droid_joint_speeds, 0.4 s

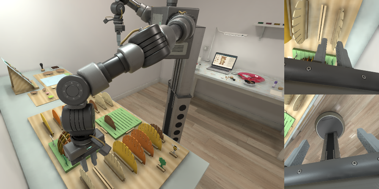R joints 120 19 -95 133 -74 24 -154, 367 -117 406, 0 0 -100, 0 -100 0, 110. L joints 86 55 -121 49 -62 20 35, 511 650 147, 0 0 -100, 81 58 0, 22. Torso joints 916. Base. Camera 415 985 613, -19 -85 -50, -98 19 5

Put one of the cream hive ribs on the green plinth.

[0.00, 0.00, 0.01, 0.01, 0.00, 0.00, 0.02, 0.00, -0.34, -0.30, -0.11, -0.64, 0.22, 0.38, -0.08, 0.80, 0.000, 0.000, 0.000, 0.000]
